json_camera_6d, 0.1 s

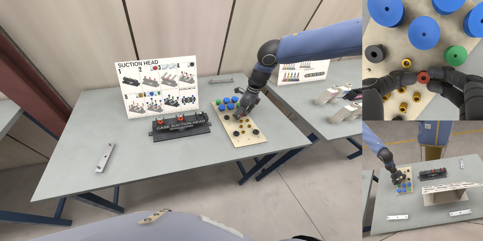R 347 -28 772, 1 66 75, 76 -50 42, 16, tips 0 -21 158, 15 17 159, -15 19 159. Base. Camera 575, 0 -66 -76
{"arm": {"position": [0.347, -0.028, 0.772], "rotation": [-0.655, -0.566, 0.502, 0.756, -0.500, 0.422], "gripper": 0.016, "thumb": [0.000, -0.021, 0.158], "index": [0.015, 0.017, 0.159], "middle": [-0.015, 0.019, 0.159]}, "base": [0.000, 0.000, 0.000]}

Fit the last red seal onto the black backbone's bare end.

{"arm": {"position": [0.346, -0.025, 0.773], "rotation": [-0.655, -0.564, 0.503, 0.755, -0.499, 0.425], "gripper": 0.011, "thumb": [0.000, -0.017, 0.157], "index": [0.015, 0.017, 0.159], "middle": [-0.015, 0.017, 0.159]}, "base": [0.000, 0.000, 0.000]}
